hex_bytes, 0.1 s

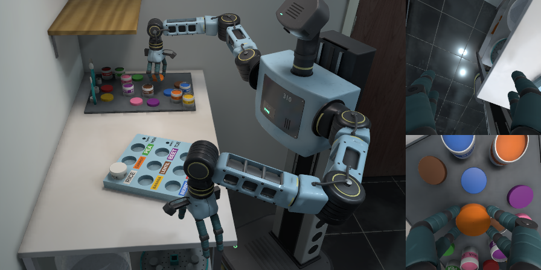R -187 768 1528, -1 100 1, -28 1 -96, 37, tips 19 -27 131, 19 27 131, -19 28 131, -19 -28 131. L 9 726 615, 0 100 0, -48 0 88, 112, tips 19 66 131, 19 -66 131, -19 -66 131, -19 66 131. Base. Camera 1676, 1 58 81, 100 -2 0

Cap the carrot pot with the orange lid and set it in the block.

902883803800800800CBB800800800800800800800800800800800800800800800800800800000800800800800800800800800800800800800800800800
